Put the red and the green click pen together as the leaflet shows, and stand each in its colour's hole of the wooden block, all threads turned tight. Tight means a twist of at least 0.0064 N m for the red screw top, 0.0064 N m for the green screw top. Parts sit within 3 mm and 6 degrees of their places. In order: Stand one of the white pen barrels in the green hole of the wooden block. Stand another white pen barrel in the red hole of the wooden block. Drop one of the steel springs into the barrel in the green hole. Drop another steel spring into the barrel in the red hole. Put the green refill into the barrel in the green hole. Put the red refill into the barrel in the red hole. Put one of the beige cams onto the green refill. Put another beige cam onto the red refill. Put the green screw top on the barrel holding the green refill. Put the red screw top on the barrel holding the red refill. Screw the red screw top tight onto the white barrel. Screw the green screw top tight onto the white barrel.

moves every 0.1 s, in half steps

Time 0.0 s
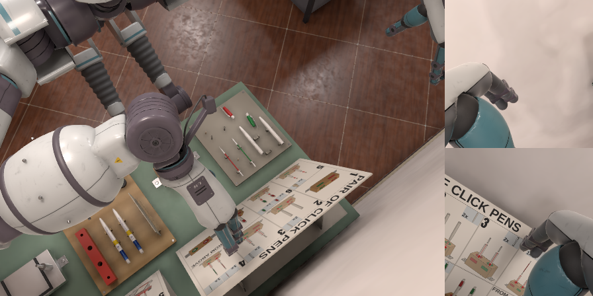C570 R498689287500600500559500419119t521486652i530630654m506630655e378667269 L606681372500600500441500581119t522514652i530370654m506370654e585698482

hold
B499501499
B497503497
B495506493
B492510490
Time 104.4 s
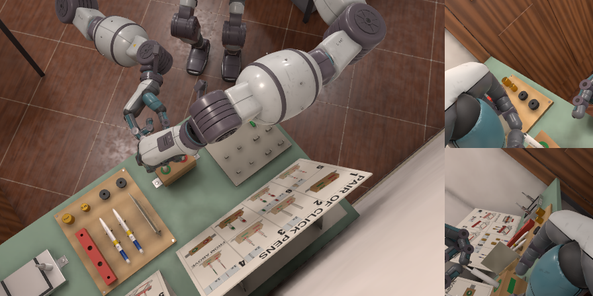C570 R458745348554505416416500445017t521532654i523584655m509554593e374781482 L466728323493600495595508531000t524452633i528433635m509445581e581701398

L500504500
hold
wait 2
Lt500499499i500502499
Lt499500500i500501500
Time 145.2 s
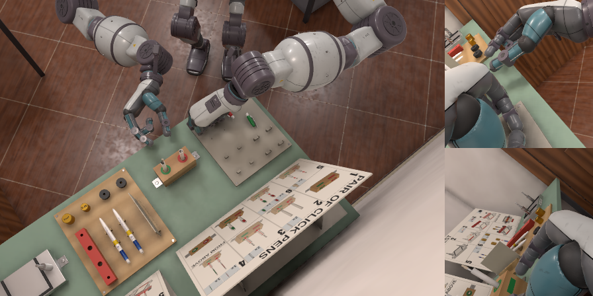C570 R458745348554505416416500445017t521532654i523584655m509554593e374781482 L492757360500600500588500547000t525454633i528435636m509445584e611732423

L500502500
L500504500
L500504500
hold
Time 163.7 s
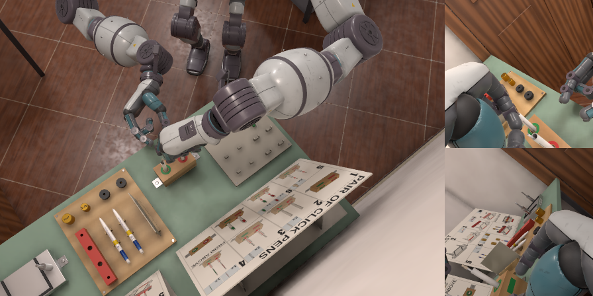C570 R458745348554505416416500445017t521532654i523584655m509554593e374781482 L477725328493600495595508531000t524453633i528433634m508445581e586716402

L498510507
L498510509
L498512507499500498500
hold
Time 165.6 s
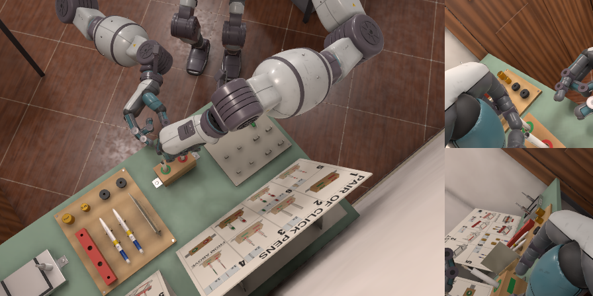C570 R458745348554505416416500445017t521532654i523584655m509554593e374781482 L477728329494600494595508531000t524453633i528433634m508445581e587717403

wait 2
L502502499
hold
L500504500
hold
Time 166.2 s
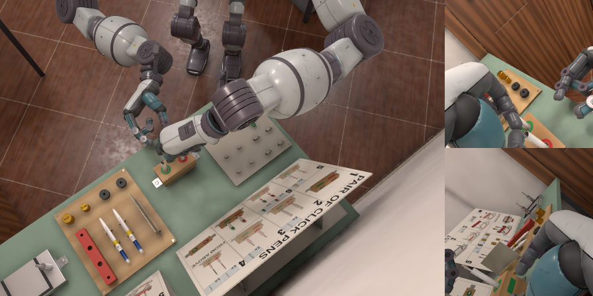C570 R458745348554505416416500445017t521532654i523584655m509554593e374781482 L477729329494600494595508531000t524453633i528433634m508445581e587717403

hold
hold
Lt500499499i500501500
Lt500500499i500501500
Lt500501500i500499500
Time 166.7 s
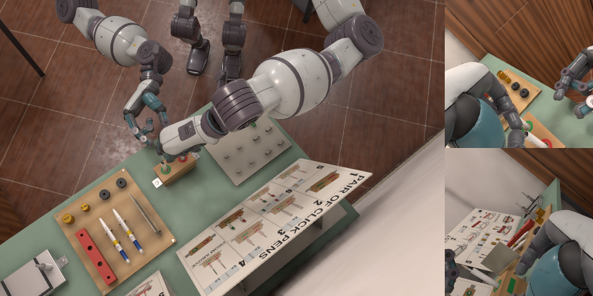C570 R458745348554505416416500445017t521532654i523584655m509554593e374781482 L477729329494600494595508531000t524453632i528433635m508445581e587717403

Lt500501500
Lt500501500i500498499
Lt500502500i500498500
Lt500505500i499494500m500500501
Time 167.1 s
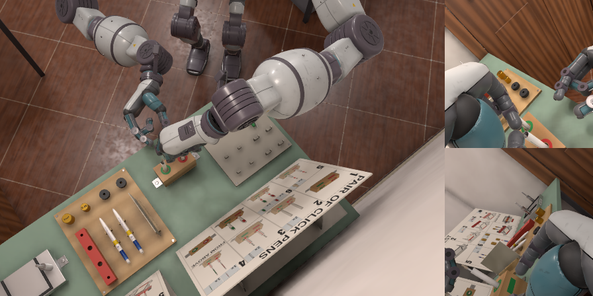C570 R458745348554505416416500445017t521532654i523584655m509554593e374781482 L477729329494600494595508531000t524455632i528431634m508445581e587717403

Lt500506501i499492501m500501506
Li499493501m500500507
Lm500500508
Li499499500m500500506
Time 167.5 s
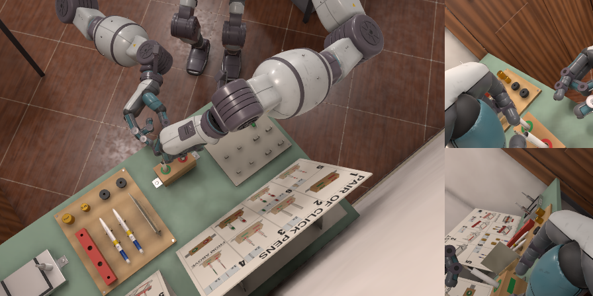C570 R458745348554505416416500445017t521532654i523584655m509554593e374781482 L477729329494600494595508531006t524460633i527423635m508446588e587717403

hold
L500490500m500500503
L500472500500502500500
L508470506502516501500
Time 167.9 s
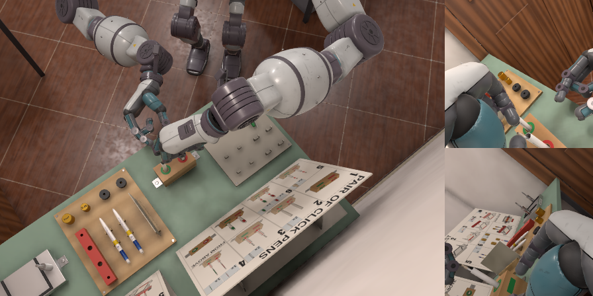C570 R458746348554505416416500445017t521532654i523584655m509554593e374781482 L477726329494600494595508530006t524461633i526423635m508446593e587716403

L523486516507538502500
L533504520509554502500
L535514521511562501500
L534518524512564499500
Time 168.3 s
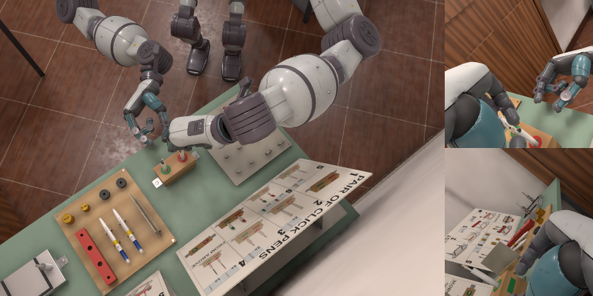C570 R458746348554505416416500445017t521532654i523584655m509554593e374781482 L483726334492600502600508495006t524461633i526423635m508446593e584716401

L532518526512564497500e462488482
L532516526511564495500e459482481
L532516524510564493500e455478480
L530516525512564492500e461460480
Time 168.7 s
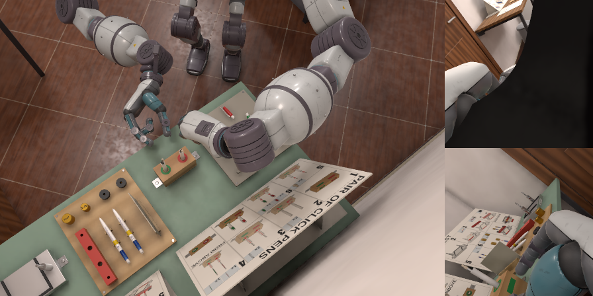C570 R458746348554505416416500446017t521532654i523584655m509554593e374781482 L491729340497599511586508450006t524461633i526423635m508446593e576714398

L531516527512564490500e472440481
L530514525508560491500e479436483
L527514521505554490500e482436487
L524514520505550490500e487418489
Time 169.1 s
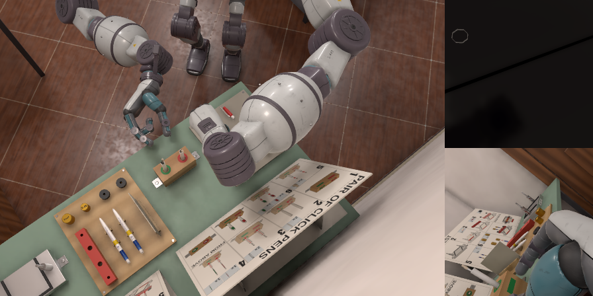C570 R458745348554505416416500446017t521532654i523584655m509554593e374781482 L497733345509598516557508418006t524461633i526423635m508446593e572702395

L523514521505548490500e490398495
L525514522504548491500e484392494
L526514524504550491500e477390500
L531516527504556491500e472394504
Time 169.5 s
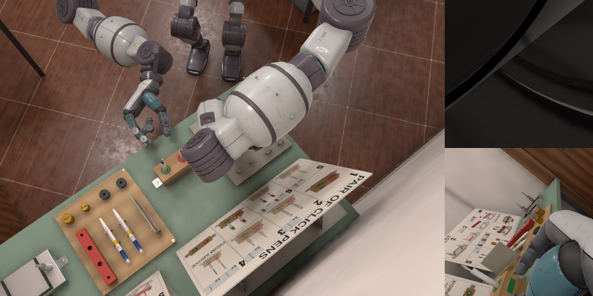C570 R458746348554505416416500446017t521532654i523584655m509554593e374781482 L502736349519597514529508405006t524461633i526423635m508446593e569679394

L533518528501560489500e473408506
L534520530501562487500e479432508
L534522532501564487500e488450508
L532520532497564488500e491438513
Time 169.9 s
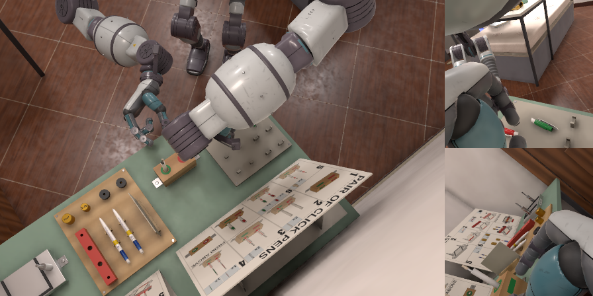C570 R458745348554505416416500445017t521532654i523584655m509554593e374781482 L511740356531595501479508403006t524461633i526423635m508446593e565664396

L535524534497564488500e498442515
L535520534497564488500e508456514
L535524534495562491500e525474514
L534524532494560493500e531480514
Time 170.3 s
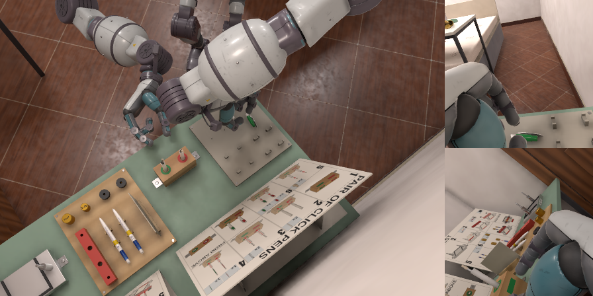C570 R458745348555505416416500445017t521532654i523584655m509554593e374781482 L517745361534593485441508419006t524461633i526423635m508446593e568654399

L531526529494552493500e529484513
L520528519496536495500
L509528510497520497500
L503518503
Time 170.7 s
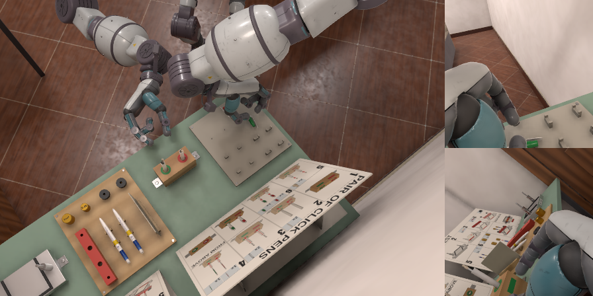C570 R458745348555505416416500445017t521532654i523584655m509554593e374781482 L523751366530590470418508444006t524461633i526423635m508446593e572653400

hold
hold
L499510496i500499500
L498522492t500504500i499496500
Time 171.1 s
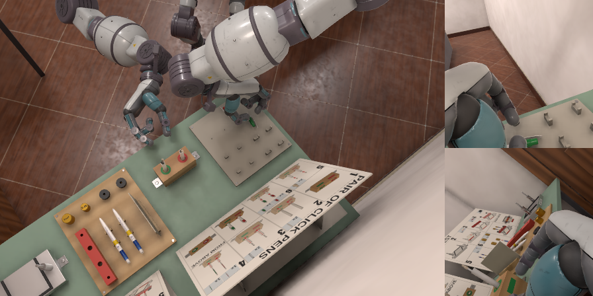C570 R458745348554505416416500445017t521532654i523584655m509554593e374781482 L523752366530590469417508444006t524461633i526423635m508446593e572654400

L498526494
L499524498
hold
L500504500
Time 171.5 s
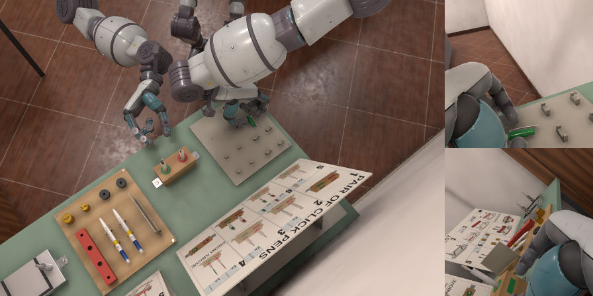C570 R458745348554505416416500445017t521532654i523584655m509554593e374781482 L522757365530590469418508444011t525464633i526419635m508446593e571657399

hold
L502504499502502499500
hold
Lt499502501
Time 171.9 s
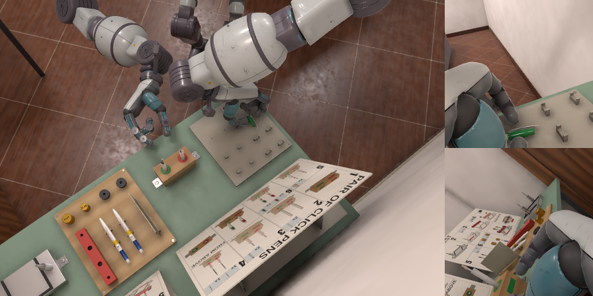C570 R458745348554505416416500445017t521532654i523584655m509554593e374781482 L522757365530591469417508445011t525464633i526419635m508446593e571657399

Lt499499501i500502500
Lt499496501i500505500
L500504500
Li500505500
Li501505500
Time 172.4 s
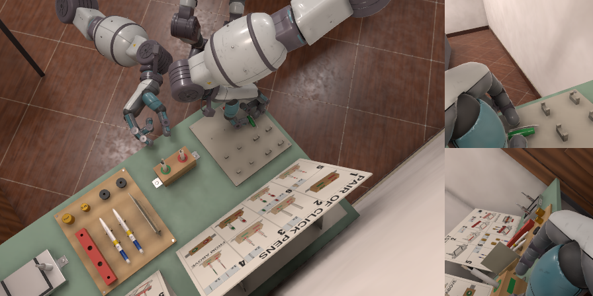C570 R458745348554505416416500445017t521532654i523584655m509554593e374781482 L522757365530590469417508445005t525460633i526424635m508446593e571657399

Lt499498500i501505500
Lt499498500i501505500
Lt499497500i500505500
Lt499497501i500505500
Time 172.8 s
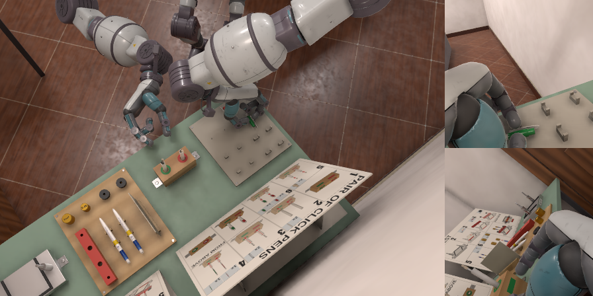C570 R458745348554505416416500445017t521532654i523584655m509554593e374781482 L522757365530590469417509445000t525458633i527430636m508446593e571657399

Lt499501500i500501499
Lt500499499i501502498m500500498
Lt500498498i501503497m500501496
L502500499t500496499i501504499
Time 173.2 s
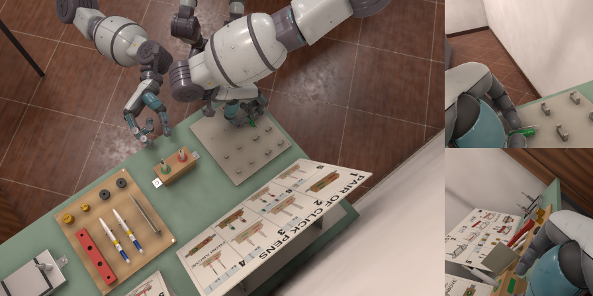C570 R458745348554505416416500445017t521532654i523584655m509554593e374781482 L522757365530590470417509445000t525458632i528431635m508446591e571657399

L500484500i500503499m500500496
L497464497502496501500t500497499m500500496e504480507
L485448485509484508500t500498500i500502499m500500496e498476507
L472440475517472514500m500500497
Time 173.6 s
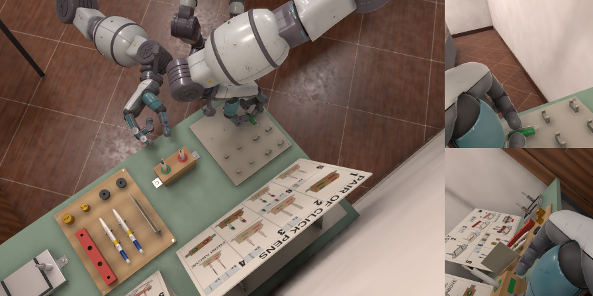C570 R458745348554505416416500445017t521532654i523584655m509554593e374781482 L521750364529592474420508441000t525458633i527431636m509446586e571653400

L463438465524464518500m500499498
L457440460526458524500
L454440457525454530500t500498499e485514492
L454436457524452533500t500497499i501504499e484508494
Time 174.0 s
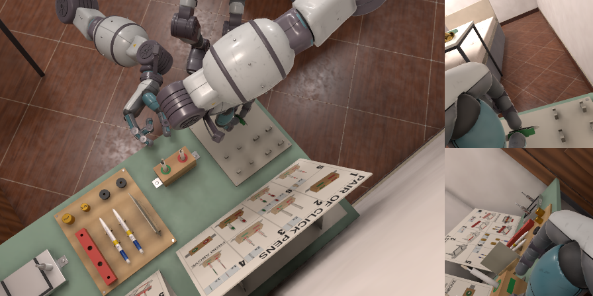C570 R458746348554505416416500446017t521532654i523584655m509554593e374781482 L512737357516599498440509421000t525458633i527431636m509445584e568655399

L454434457523450535500i501504498m500500499e486510494
L454440457519448538500t500496498i501505498m500500498e496516495
L455448459516446541500e509522495
L455456461513448544500m500500498e523524500
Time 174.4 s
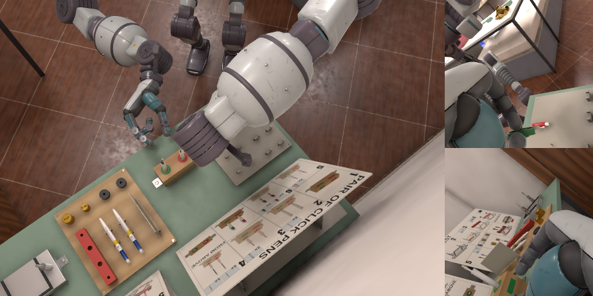C570 R458745348554505416416500446017t521532654i523584655m509554593e374781482 L500723348486598514472509405000t525458633i528431636m509445583e567658397

L454462461506448544500e538528504
Re501500502 L452470464503446545500e559554502
L453478466501446546500e574578506
L455490467497446547500e584596509
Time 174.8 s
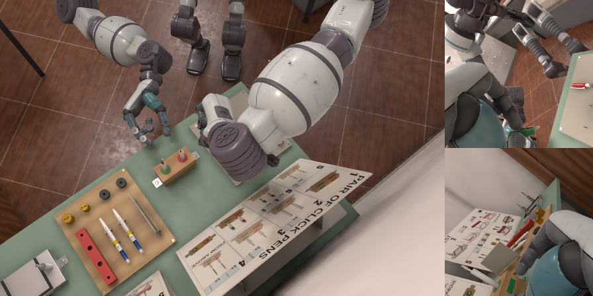C570 R458746348555505416416500445017t521532654i523584655m509554593e374781482 L488716340453588504507509401000t525458633i528431636m509445581e577668398

L453496468492446546500e586604517
L451500468488446545500e584612526
L450504471484446544500e580614533
L450508471479446543500
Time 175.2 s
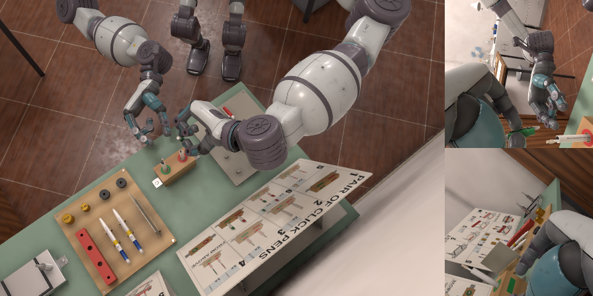C570 R458746348555505416416500445017t521532654i523584655m509554593e374781482 L476715332432569475543509410000t525458633i528431636m509445581e593691402

L451508473476448540500
L452508476475452536500
R500500500 L464512483479464529500
L478518490487478518500
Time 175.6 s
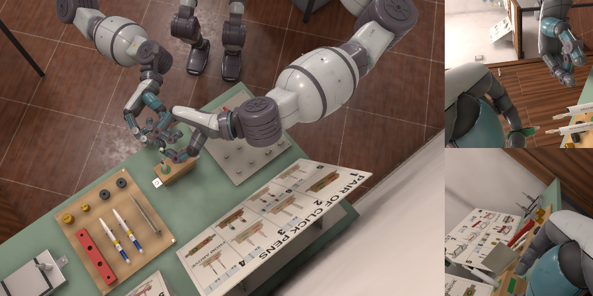C570 R458745348555505416416500445017t521532654i523584655m509554593e374781482 L466716325432546442568509427000t525458633i528431636m509445581e602703408

L491514496492488509500
hold
L499500502499500502500t500497499
Li500503498m500500501
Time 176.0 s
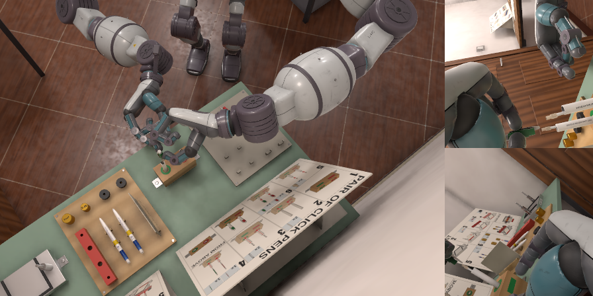C570 R458745348554505416416500445017t521532654i523584655m509554593e374781482 L465717324434541437571509431000t525458633i528431636m509445581e604705409

Lm500500502
Lm500500503
hold
L500502500498500499500e499492498
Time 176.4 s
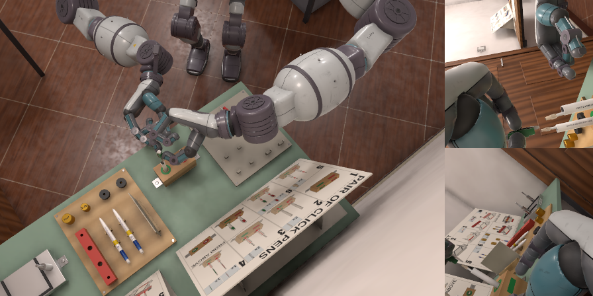C570 R458745348554505416416500445017t521532654i523584655m509554593e374781482 L465717324433541438571510431000t524458633i527431636m509445584e603706409

L500506500496500499500e502494501
L500508500496500499500
L500512500498500499500
hold
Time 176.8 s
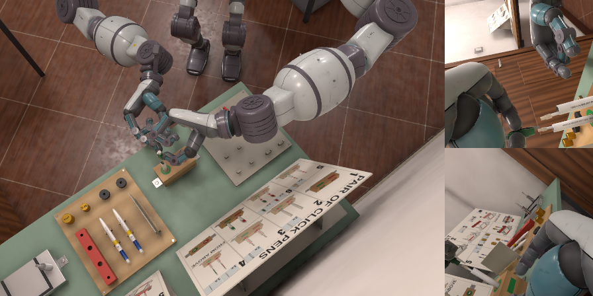C570 R458745348554505416416500445017t521532654i523584655m509554593e374781482 L465719324434540436571507430000t524458633i527431636m509445584e604705409

hold
L500500500
hold
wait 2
L500504500
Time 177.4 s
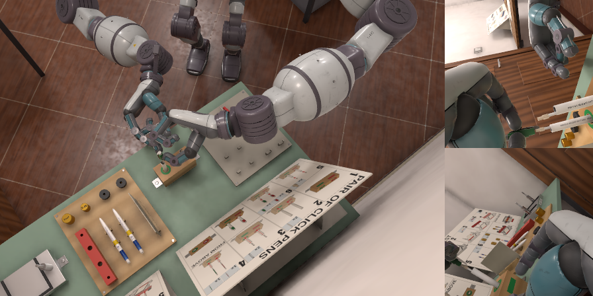C570 R458745348554505416416500445017t521532654i523584655m509554593e374781482 L465719324434540436571507430000t524458633i527431636m509445584e604705409

L498506501
L498508499
L499508498
L500510500
